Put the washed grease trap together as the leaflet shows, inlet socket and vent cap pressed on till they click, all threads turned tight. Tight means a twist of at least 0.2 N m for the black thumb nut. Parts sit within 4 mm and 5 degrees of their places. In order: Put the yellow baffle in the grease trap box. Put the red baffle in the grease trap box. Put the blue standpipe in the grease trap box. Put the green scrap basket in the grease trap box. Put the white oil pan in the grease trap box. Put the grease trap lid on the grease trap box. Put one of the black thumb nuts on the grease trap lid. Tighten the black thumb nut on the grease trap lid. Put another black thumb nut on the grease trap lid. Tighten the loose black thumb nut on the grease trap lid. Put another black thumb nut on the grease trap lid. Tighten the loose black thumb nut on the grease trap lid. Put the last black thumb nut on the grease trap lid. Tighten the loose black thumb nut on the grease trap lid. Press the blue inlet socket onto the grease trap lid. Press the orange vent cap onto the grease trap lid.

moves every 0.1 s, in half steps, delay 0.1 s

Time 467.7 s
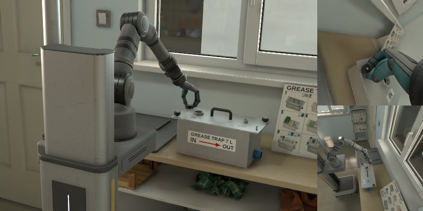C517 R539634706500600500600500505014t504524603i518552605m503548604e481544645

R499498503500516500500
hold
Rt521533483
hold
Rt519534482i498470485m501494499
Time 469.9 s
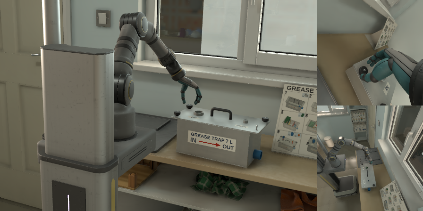C517 R539629706500600500600500491035t513515605i518563605m504563605e480544645

R500476500
hold
hold
R502500499
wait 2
R494502501502492499500t500499500i500501500
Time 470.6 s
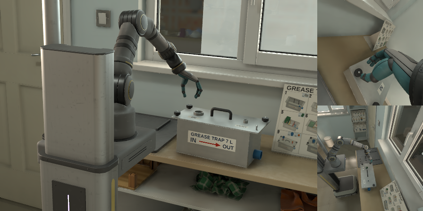C517 R539623706500600500600500491034t513516605i518562605m504563605e480542643

R486504504505484498500
R476506506510472498500
R472506506514464496500
R469508505514460496500
R470506507513458494500
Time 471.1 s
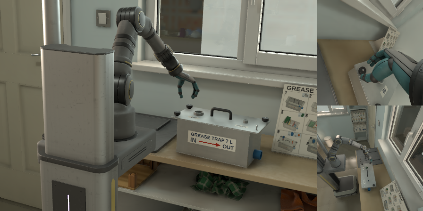C517 R535624707502600506600498509035t513515605i518563605m504563605e478539640

R472506506514458492500
R476506504514458492500
R479506503512464493500
R484506503509470496500
R489504505507478497500
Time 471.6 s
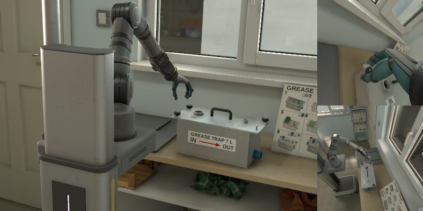C517 R529625709504599516592490538035t513515605i518563605m504563605e474535634

R492502506507482497500
R494502511507482495500e485504506
R494504516508478492500e488506507
R495506518508476492500
R493506518508474492500
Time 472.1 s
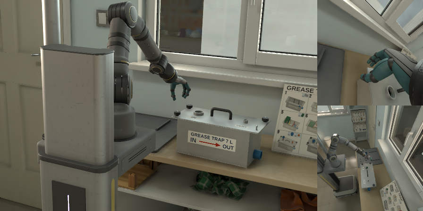C517 R527626711505597522584483552035t513515605i518563605m504563605e471535635

R494504520509474491500
R492504527513470490500
R490504533516466486500
R483510540520464485500e589516489
R475510548526466484500e600528493
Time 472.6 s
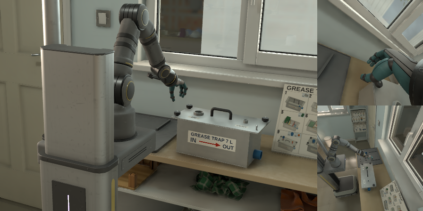C517 R525628717508595532569472567035t513515605i518563605m504563605e481536633

R462512558535478489500e596542506
R445514564541492493500m500501500e577554525
R419520560538508503500e556560539
R399524549530520513500e544564546
R388524528519528522500e525558548
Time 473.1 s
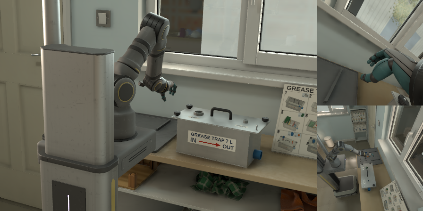C517 R513631731509583555561451563036t513515605i518563605m504564605e499544636

R381526509509530526500e501546548
R386526485494528527500e480524539
R397528469479524522500
R417524460470514516500
R436522463466502506500
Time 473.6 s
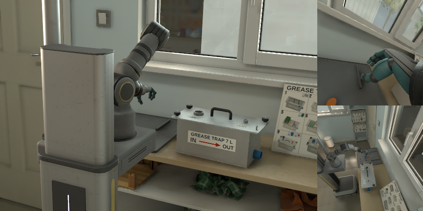C517 R488637730506585553580465548036t513515605i518563605m504564605e499553645

R457518471470494502500
R472512482478490499500
R485508491486488498500
R490506498489484496500
R492508501489478494500
